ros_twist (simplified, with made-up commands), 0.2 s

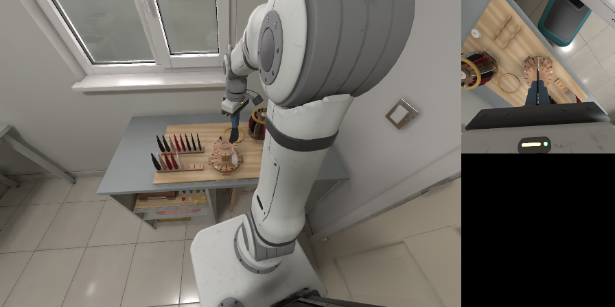R 457 -68 318, 0 0 -100, -57 82 0, 2. Base. Head -20 52. Camera -6 124 760, 58 -22 -78, -35 -94 0

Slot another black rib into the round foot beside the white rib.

twist: {linear: {x: -0.056, y: -0.178, z: -0.096}, angular: {x: -0.03, y: 0.02, z: 0.84}}
gripper: {position: 0.000}
cmd_vel: {linear: {x: 0.000, y: 0.000}, angular: {z: 0.00}}
head: {pan: 0.00, tilt: 0.00}
